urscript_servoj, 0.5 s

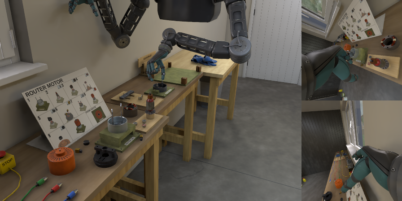R joints 2 27 31 142 45 -80 49, 468 -343 1401, 55 51 -66, 82 -50 29, 96, tips 15 -12 123, 21 106 124, 4 106 125, -13 107 122. L joints 38 24 -85 122 -4 -92 41, 364 -9 1086, 27 33 -90, -78 62 -1, 28, tips 15 -17 125, 15 -76 126, 6 -44 75, -10 -40 66. Torso joints 765. Base. Camera 1564 589 1548, -81 -43 -40, -47 89 -1
servoj([0.0293, 0.4760, 0.5324, 2.4798, 0.7904, -1.3947, 0.8551]) # right
rq_move(0) # right
set_thumb([0.015, -0.012, 0.123]) # right
set_index([0.021, 0.106, 0.124]) # right
set_middle([0.004, 0.106, 0.125]) # right
set_ring([-0.013, 0.107, 0.122]) # right
servoj([0.6588, 0.4227, -1.4918, 2.1379, -0.0680, -1.6000, 0.7141]) # left
rq_move(180) # left
set_thumb([0.015, -0.017, 0.125]) # left
set_index([0.015, -0.076, 0.126]) # left
set_middle([0.006, -0.044, 0.075]) # left
set_ring([-0.010, -0.040, 0.066]) # left
set_torso([0.765])
set_base([0.000, 0.000, 0.0000])

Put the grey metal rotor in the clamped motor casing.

servoj([0.0301, 0.4762, 0.5323, 2.4798, 0.7908, -1.3950, 0.8556]) # right
servoj([0.6976, 0.3214, -1.7266, 2.0073, -0.2597, -1.5000, 0.6098]) # left
set_middle([0.006, -0.044, 0.074]) # left
